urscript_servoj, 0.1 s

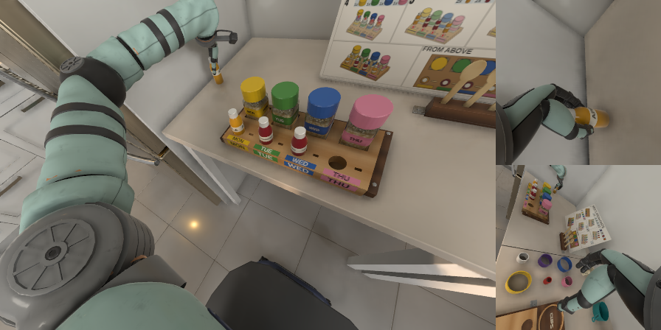R joints 127 101 -68 58 -108 133 85, 505 -503 1091, 0 0 -100, 68 74 0, 64, tips 12 1 105, 18 78 105, 4 78 105. L joints 101 81 -75 71 89 -93 78, 675 515 855, -16 21 -97, -79 -61 0, 27, tips 12 -17 105, 18 -59 106, 4 -56 106. Torso joints 79. Base. Head 33 40. Camera 253 46 1149, 35 42 -84, 51 -84 -20
servoj([2.2169, 1.7585, -1.1809, 1.0177, -1.8874, 2.3268, 1.4836]) # right
rq_move(52) # right
set_thumb([0.012, 0.001, 0.105]) # right
set_index([0.018, 0.078, 0.105]) # right
set_middle([0.004, 0.078, 0.105]) # right
servoj([1.7542, 1.4097, -1.3017, 1.2361, 1.5613, -1.6266, 1.3573]) # left
rq_move(168) # left
set_thumb([0.012, -0.017, 0.105]) # left
set_index([0.018, -0.059, 0.106]) # left
set_middle([0.004, -0.056, 0.106]) # left
set_torso([0.079])
set_base([0.000, 0.000, 0.0000])
set_head([0.5779, 0.7016])

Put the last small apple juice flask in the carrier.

rq_move(221) # left
set_thumb([0.014, -0.033, 0.101]) # left
set_index([0.017, -0.050, 0.103]) # left
set_middle([0.004, -0.056, 0.104]) # left
set_base([0.000, 0.000, 0.0002])
